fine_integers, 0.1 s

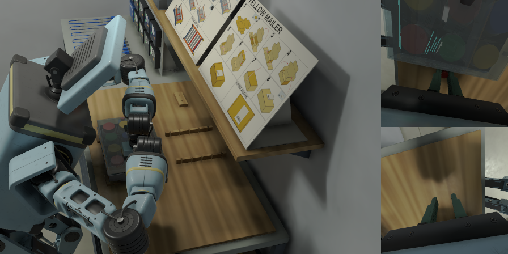R 350 -254 131, 0 0 -100, -100 0 0, 32. L 356 -77 83, 0 0 -100, 100 0 0, 16. Base. Camera 109 -1213 1208, 28 73 -62, 95 -30 8
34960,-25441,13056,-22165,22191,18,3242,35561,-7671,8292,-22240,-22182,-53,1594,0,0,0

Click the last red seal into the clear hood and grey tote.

34942,-25446,13060,-22165,22189,17,3242,35472,-7717,7592,-22240,-22182,-53,13,-3,-6,0
